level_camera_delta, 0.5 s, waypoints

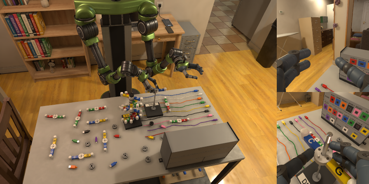R 131 849 860, 70 50 -50, -46 -22 -86, 28, tips 0 -24 146, 12 20 146, -12 23 147. L 390 737 880, 73 2 -69, -68 14 -72, 44, tips 0 31 145, 12 -30 147, -12 -30 147. Base. Camera 1837, 2 72 70, 100 -2 0

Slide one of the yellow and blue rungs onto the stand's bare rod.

R500629500500500500496t500502500i500500500m500497499 L500500500500500500501t500500500i500500500m500500500 B500500500
